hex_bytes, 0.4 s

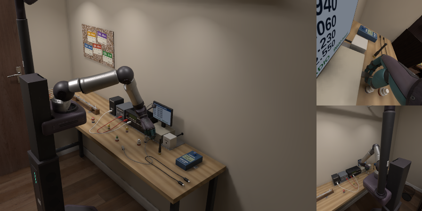R -7 923 1618, 14 99 2, 48 -5 -87, 10, tips 12 33 124, 24 58 126, 6 58 125, -10 42 56, -22 42 51. Base. Camera 969, 2 40 92, 100 -4 0

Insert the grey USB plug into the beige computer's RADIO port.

8607C27FF800800800FFF8088447D17FE7DB7F08047E57F5800800800800800800800800800
